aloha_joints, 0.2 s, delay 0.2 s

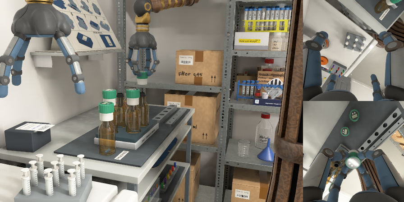R joints 49 73 -112 109 66 -76 -119, 590 -187 247, 0 -1 -100, -100 -9 0, 44, tips 0 -32 178, 31 0 177, 0 31 178, -33 0 178. L joints 94 58 -102 121 57 -97 118, 476 451 291, 0 0 -100, -1 -100 0, 195, tips 0 110 179, 110 0 179, 0 -110 179, -110 0 179. Torso joints 673. Base. Camera -71 910 398, 48 -85 -22, -87 -49 1
[1.644, 1.008, -1.780, 2.120, 0.986, -1.699, 2.059, 1.00, 0.000, 0.110, 0.179, 0.110, 0.000, 0.179, 0.000, -0.110, 0.179, -0.110, 0.000, 0.179, 0.851, 1.277, -1.947, 1.898, 1.151, -1.331, -2.080, 0.23, 0.000, -0.032, 0.178, 0.031, 0.000, 0.177, 0.000, 0.031, 0.178, -0.033, 0.000, 0.178, 0.673, 0.000, 0.000, 0.000]

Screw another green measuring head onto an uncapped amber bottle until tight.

[1.645, 1.008, -1.780, 2.120, 0.986, -1.698, 2.058, 1.00, 0.000, 0.110, 0.179, 0.110, 0.000, 0.179, 0.000, -0.110, 0.179, -0.110, 0.000, 0.179, 0.672, 1.341, -2.003, 1.992, 1.172, -1.289, -2.589, 0.15, 0.000, -0.015, 0.169, 0.007, 0.000, 0.165, -0.001, 0.005, 0.164, -0.006, 0.000, 0.163, 0.673, 0.000, 0.000, 0.000]
